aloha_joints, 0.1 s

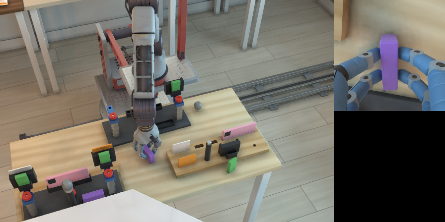R joints 20 26 116 -1 38 55, 774 -166 44, 0 -1 -100, 26 -97 1, 19, tips 18 -17 147, 18 18 147, -18 18 147, -18 -17 148. Torso joints 272. Base. Camera 1684 -419 1311, -63 23 -74, 35 94 0
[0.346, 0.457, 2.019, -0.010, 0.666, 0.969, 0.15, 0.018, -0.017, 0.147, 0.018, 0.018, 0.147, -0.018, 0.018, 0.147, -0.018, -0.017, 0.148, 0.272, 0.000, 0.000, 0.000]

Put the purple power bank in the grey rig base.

[0.346, 0.457, 2.020, -0.010, 0.665, 0.968, 0.01, 0.018, 0.000, 0.139, 0.018, -0.005, 0.136, -0.018, -0.005, 0.136, -0.018, 0.007, 0.136, 0.272, 0.000, 0.000, 0.000]
